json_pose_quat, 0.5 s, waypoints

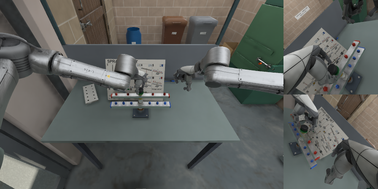R 620 -221 244, 1 0 -100, 89 46 1, 28, tips 15 20 122, 17 82 123, 6 47 80, -11 43 71. L 634 0 212, 0 2 -100, -90 43 1, 29, tips 14 -20 134, 17 -82 135, 7 -47 80, -11 -44 71. Base. Head -1 45. Camera 138 -1 661, 71 -1 -71, -1 -100 0
{"right": {"position": [0.620, -0.221, 0.244], "rotation": [0.002, 0.520, 0.854, 0.002], "gripper": 0.028, "thumb": [0.015, 0.020, 0.122], "index": [0.017, 0.082, 0.123], "middle": [0.006, 0.047, 0.080], "ring": [-0.011, 0.043, 0.071]}, "left": {"position": [0.634, 0.000, 0.212], "rotation": [0.003, -0.532, 0.847, 0.008], "gripper": 0.029, "thumb": [0.014, -0.020, 0.134], "index": [0.017, -0.082, 0.135], "middle": [0.007, -0.047, 0.080], "ring": [-0.011, -0.044, 0.071]}, "base": [0.000, 0.000, 0.000], "head": [-0.012, 0.779]}

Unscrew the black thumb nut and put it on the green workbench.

{"right": {"position": [0.620, -0.222, 0.243], "rotation": [0.000, 0.526, 0.851, 0.000], "gripper": 0.029, "thumb": [0.014, 0.019, 0.123], "index": [0.016, 0.082, 0.124], "ring": [-0.011, 0.044, 0.072]}, "left": {"position": [0.634, 0.000, 0.213], "rotation": [0.002, -0.160, 0.987, 0.004], "gripper": 0.028, "thumb": [0.013, -0.020, 0.134]}, "base": [0.000, 0.000, 0.001]}
